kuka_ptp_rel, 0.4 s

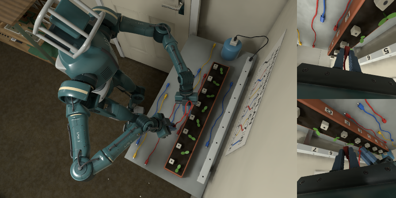R joints 95 70 -102 124 66 -54 30, 477 -240 1019, 53 23 -82, -50 86 -9, 14. L joints 76 4 -83 67 85 -56 -33, 538 -144 973, 14 -57 -81, 99 2 15, 14. Torso joints 443. Base. Camera 538 -498 2026, -19 35 -92, 97 19 -13

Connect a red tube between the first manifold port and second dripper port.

R: PTP_REL {A1 0.00, A2 0.45, A3 -0.02, A4 0.19, A5 0.07, A6 0.20, A7 -0.25}
R: GRIP(0.0)
L: PTP_REL {A1 0.00, A2 -0.13, A3 0.01, A4 0.07, A5 -0.12, A6 0.17, A7 0.21}
L: GRIP(0.0)
SET_base({forward 22.4, left 50.2, turn_left 8.72})
